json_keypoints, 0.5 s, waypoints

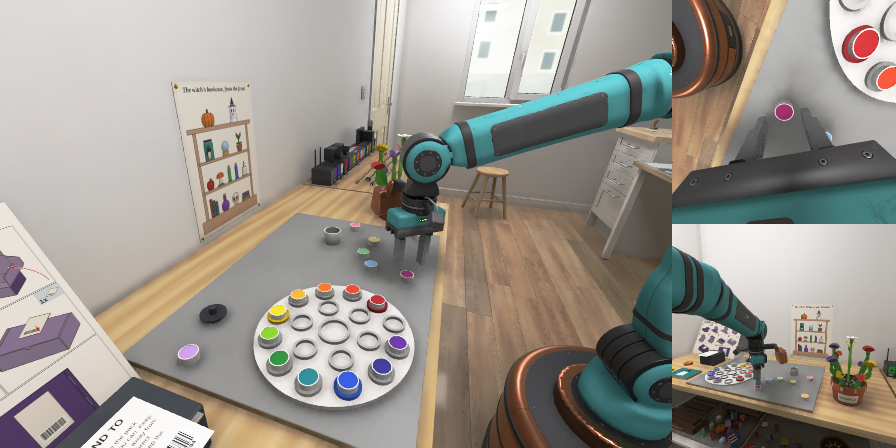R 571 236 64, 0 0 -100, 61 79 0, 46. Camera 414 820 417, 46 -78 -42, -86 -52 2
{"arm": {"points": [570.7, 235.4, 184.5, 550.3, 209.6, 64.4, 590.9, 262.2, 64.6]}}

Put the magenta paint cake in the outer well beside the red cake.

{"arm": {"points": [572.6, 233.6, 152.1, 552.3, 207.3, 32.1, 592.3, 260.3, 32.1]}}
